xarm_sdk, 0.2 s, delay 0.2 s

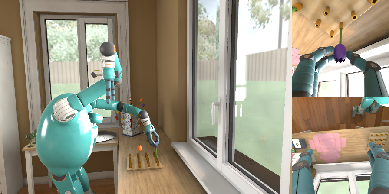R 288 -418 557, 0 0 -100, 0 100 0, 126, tips 0 -75 146, 12 74 147, -12 74 147. L 576 23 165, 35 -35 -87, 71 71 1, 25, tips 0 21 146, 12 -22 147, -12 -19 147. Base. Camera 366 -1341 656, 10 99 -10, 99 -11 -2
right.set_servo_cartesian([287.7, -417.7, 556.8, -179.9, 0.1, 180.0])
right.set_gripper_position(850)
right.move_thumb(0.0, -74.9, 145.6)
right.move_index(11.5, 73.6, 146.7)
right.move_middle(-11.5, 73.6, 146.7)
left.set_servo_cartesian([576.5, 23.3, 164.7, 179.5, 29.7, 134.8])
left.set_gripper_position(167)
left.move_thumb(0.0, 21.4, 145.5)
left.move_index(11.5, -22.2, 146.8)
left.move_middle(-11.5, -18.8, 147.1)
base.move(0.0, 0.0, 0.0)

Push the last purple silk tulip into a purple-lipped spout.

right.set_servo_cartesian([287.8, -417.7, 556.6, -179.9, 0.1, 180.0])
left.set_servo_cartesian([575.9, 25.3, 196.7, 179.5, 29.7, 134.8])
left.set_gripper_position(56)
left.move_thumb(0.0, 8.8, 140.8)
left.move_index(11.5, -11.7, 143.6)
left.move_middle(-11.5, -9.6, 143.9)
base.move(0.0, 0.1, 0.0)
